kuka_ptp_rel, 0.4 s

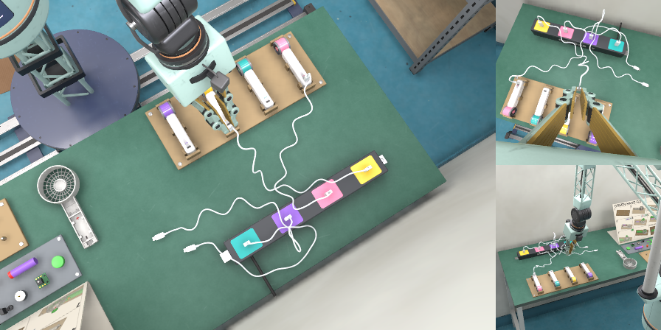R joints -33 46 130 19 -15 5, 615 347 155, 31 10 -95, 16 -99 -5, 11. Torso joints 290. Base. Camera 870 240 1024, -17 11 -98, 52 86 1

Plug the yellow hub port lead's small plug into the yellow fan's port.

PTP_REL {A1 -7.09, A2 5.10, A3 3.67, A4 10.76, A5 -13.86, A6 2.56}
GRIP(0.0)
